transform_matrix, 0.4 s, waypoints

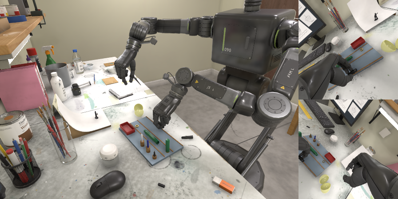R 549 -216 188, 0 0 -100, 97 26 0, 7, tips 15 31 124, 15 62 125, 7 44 74, -10 40 66, -21 39 60. L 508 -25 38, 0 -4 -100, -100 0 0, 6, tips 15 -35 124, 24 -56 126, 6 -56 125, -10 -43 57, -22 -41 51. Base. Camera 898 478 511, -48 -73 -48, -82 57 -4
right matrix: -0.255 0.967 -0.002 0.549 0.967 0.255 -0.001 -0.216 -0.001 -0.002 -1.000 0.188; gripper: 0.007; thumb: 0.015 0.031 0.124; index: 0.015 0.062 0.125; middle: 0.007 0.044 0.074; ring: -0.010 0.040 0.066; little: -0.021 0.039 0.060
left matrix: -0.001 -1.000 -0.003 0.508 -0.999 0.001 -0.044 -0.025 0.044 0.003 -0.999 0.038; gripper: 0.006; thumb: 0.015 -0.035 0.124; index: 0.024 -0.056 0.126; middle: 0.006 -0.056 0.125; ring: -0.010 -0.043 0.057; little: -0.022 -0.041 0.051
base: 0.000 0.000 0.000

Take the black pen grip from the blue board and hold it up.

right matrix: -0.256 0.967 -0.002 0.549 0.967 0.256 -0.001 -0.216 -0.001 -0.002 -1.000 0.188; index: 0.015 0.063 0.125; little: -0.021 0.038 0.059
left matrix: -0.004 -1.000 -0.002 0.507 -0.999 0.004 -0.044 -0.026 0.044 0.002 -0.999 0.032; gripper: 0.000; thumb: 0.016 -0.040 0.123; index: 0.024 -0.053 0.125; middle: 0.006 -0.055 0.125; ring: -0.010 -0.042 0.058; little: -0.021 -0.041 0.052
